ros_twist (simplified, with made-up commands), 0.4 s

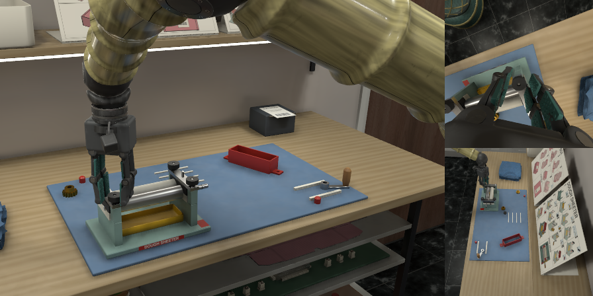R 596 -638 139, 0 0 -100, 92 -40 0, 35. Base. Camera 653 220 562, -28 -89 -37, -96 29 3

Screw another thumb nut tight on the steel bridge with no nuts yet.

twist: {linear: {x: -0.001, y: 0.000, z: -0.001}, angular: {x: 0.00, y: 0.00, z: 2.05}}
gripper: {position: 0.035}
cmd_vel: {linear: {x: 0.000, y: 0.000}, angular: {z: 0.000}}
